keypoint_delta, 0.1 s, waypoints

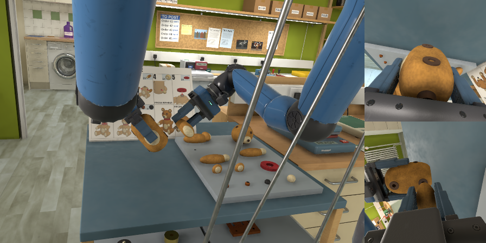R 16 271 823, -71 67 -21, 63 74 25, 34. L -77 295 790, 62 76 18, -29 1 96, 81. Base. Camera 417, 2 31 95, 100 -8 0

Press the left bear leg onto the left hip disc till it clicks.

R495505494517520507474470488 L500499500503501491497501509 B500500500
